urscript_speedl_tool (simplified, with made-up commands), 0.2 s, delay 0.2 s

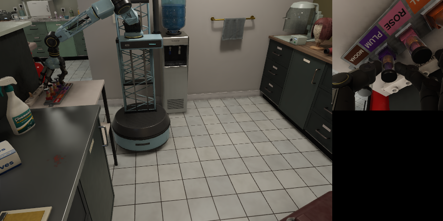R -743 553 1393, -20 98 8, -63 -6 -78, 19, tips 0 -21 174, 30 95 176, 0 21 176, -30 95 177. Base. Camera 1486, -1 50 87, 100 2 0

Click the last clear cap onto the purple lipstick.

speedl(in_tool([-0.004, -0.003, -0.025, 0.00, 0.00, 0.00]), a=5)
rq_move(222)
set_thumb([0.000, 0.000, 0.000])
set_index([0.000, 0.000, 0.000])
set_middle([0.000, 0.012, 0.002])
set_ring([0.000, 0.000, 0.000])
set_base([0.000, 0.000, 0.00])
